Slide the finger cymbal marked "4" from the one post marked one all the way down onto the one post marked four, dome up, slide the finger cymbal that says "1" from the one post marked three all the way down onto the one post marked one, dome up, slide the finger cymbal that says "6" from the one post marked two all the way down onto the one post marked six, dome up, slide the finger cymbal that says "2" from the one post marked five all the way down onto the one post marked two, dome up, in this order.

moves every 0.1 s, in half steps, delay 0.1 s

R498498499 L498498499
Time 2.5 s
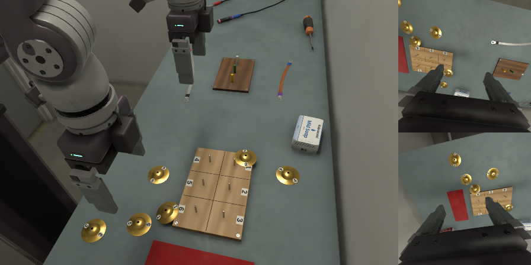C547 R462586308499600500525500597094e433466308 L489584375500600500524500597094e456466384

L498500499
L498504499
R497498501e494504500 L497510501e500512500
Re489506500 L497516501e499520502
R497496501e485508500 L497520501e498524499
Re485508500 L498524499e500528500
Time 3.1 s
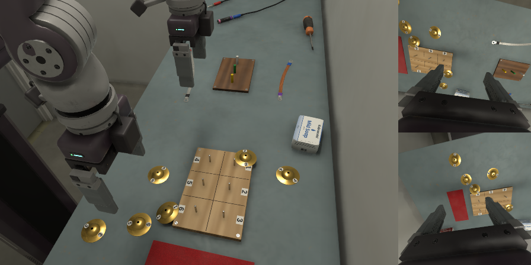C547 R462586308500600500525500597094e430467308 L489587375500600500524500597094e456469384

Re483510500 L498530499e500534500
Re481514499 L498534499e500536500
Re478514500 L497538501e503540499
R498498499e481514499 L497540501e503540499
Re483514500 L498542499e504542500
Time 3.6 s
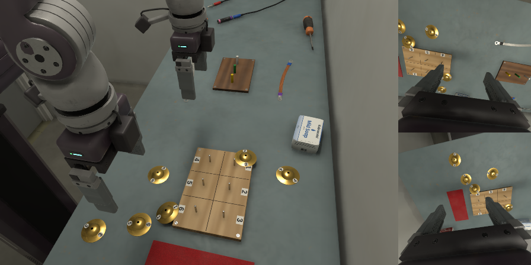C547 R462586308500600500525500597094e425470308 L489596375500600500524500597094e456479384

Re483516500 L498540499e505540498
Re483516500 L498534499e503536499
Re483516500 L497530501e500532500
Re483516500 L498528499e500532500
Re483518500 L498530499e500532500
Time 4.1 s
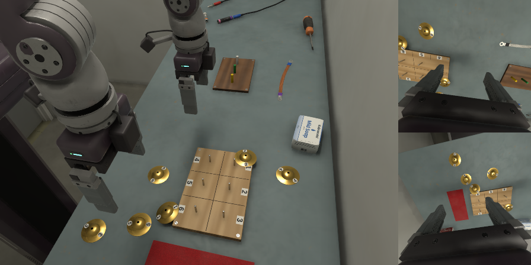C547 R462586308500600500525500597094e420474308 L489606375500600500524500597094e457489384

R500500500e483518500 L498530499e500532500
Re485518500 L497530501e500532500
Re485518500 L497530501e500532500
R497500501e485518500 L497528501e500532500
Re485518500 L498524499e497528501
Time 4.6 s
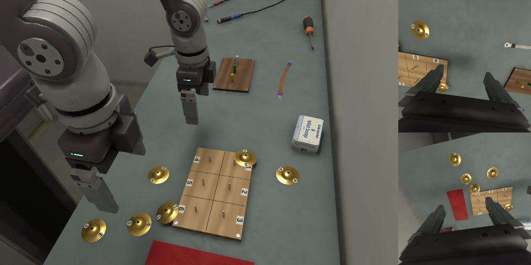C547 R462586308500600500525500597094e415478308 L489614375500600500524500597094e456497384

Re485518500 L498520499e496526500
Re487518499 L498514499e496520500
R498500499e494512500 L497508501e497512501
Le500506500
hold
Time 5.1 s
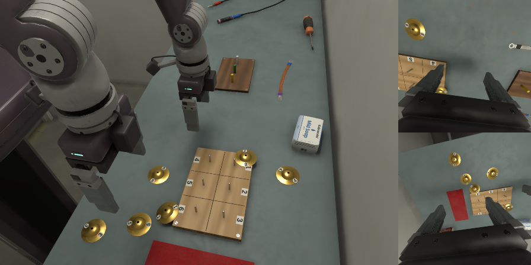C547 R462586308500600500525500597094e412482308 L489619375500600500524500597094e455501384

hold
R493500484 L513500490500498496466
R490498466 L528500479498494493500
R484498442 L546500464497494490500
R478500425 L561500455498494488500
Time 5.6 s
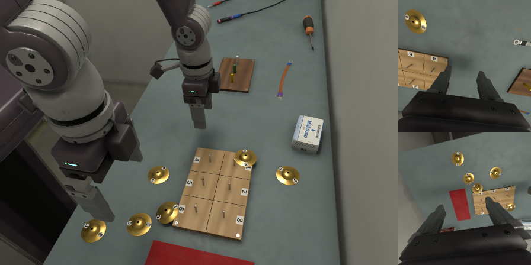C547 R461586301500600500525500597094e411481305 L494619371504600499521500598060e457503382

R474500408 L575498446498494488500
R473500404498498499500 L584498439497494490500
R475498411 L590498435497494490500
R480498425 L588498436498494488500
R484498442 L590500436496494488500
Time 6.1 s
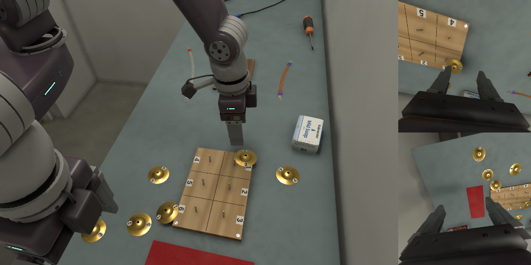C547 R455586279500600501525499597094e408481296 L516619356513599498516500599060e463514374

R486500458 L590502436496494488500
R490500470 L587506438498494488500
R495500481 L581512442498494488500
L564526457498494488500
R496498499 L543538472498496488500
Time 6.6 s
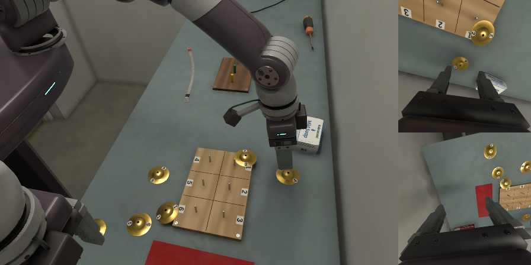C547 R453587271500600500525500597094e408481293 L538622340521598498510500599060e469535367

L520540487
L506534496
L500526500
L499518502
R499498502
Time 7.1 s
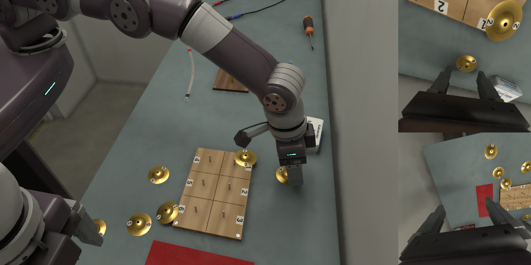C547 R453586271500600500525500597094e408481293 L541631338524597498510500600060e470546366

hold
hold
hold
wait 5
R497498503 L495498502
hold
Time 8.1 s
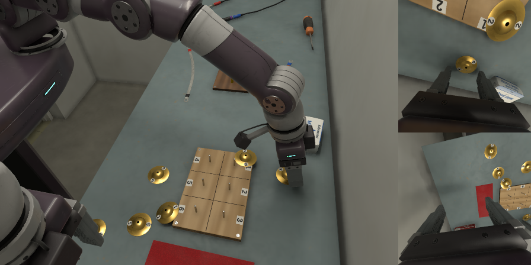C547 R453586271500600500525500597094e408481293 L541631338524597498510500600060e470545366

L497496503
hold
hold
L499508502
L501514503
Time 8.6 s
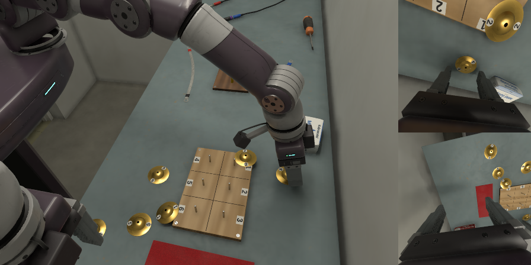C547 R453586271500600500525500597094e408481293 L541631339524597498510500600060e470546366

L500516504
L501510503
L499508502
L497504501
L495504502
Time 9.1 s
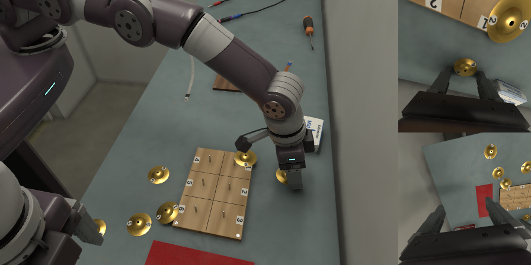C547 R453586271500600500525500597094e408481293 L541635339524597498510500600060e470549366

hold
hold
hold
L497502501500500500495
hold
L497502501500500500495
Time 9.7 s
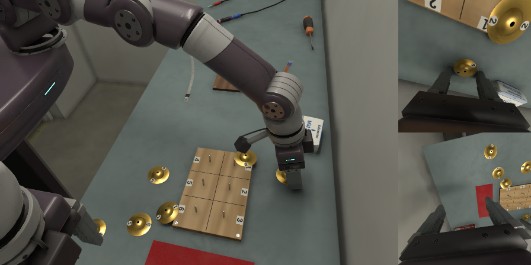C547 R453586271500600500525500597094e408481293 L541635339524597497509500600055e470549366

R499498502 L497502501500500500495
L497502503500500500494
hold
L497502503500500500495
L497500501500500500495
L497500501500500500504
